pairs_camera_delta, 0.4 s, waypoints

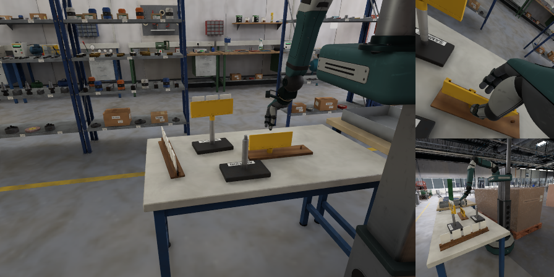R 278 -58 1129, -16 95 28, -2 -29 96, 36, tips 16 21 124, 21 72 126, 4 72 125. Base. Camera 552, -1 -92 -39

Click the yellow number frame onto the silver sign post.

position x=+19 y=+9 z=+25 rotation rx=+7.7 ry=-10.3 rz=-14.8 thumb thumb_x=+0 thumb_y=+0 thumb_z=+1 index index_x=+0 index_y=+0 index_z=+0 | base forward=+0 left=+0 turn_left=+0.0
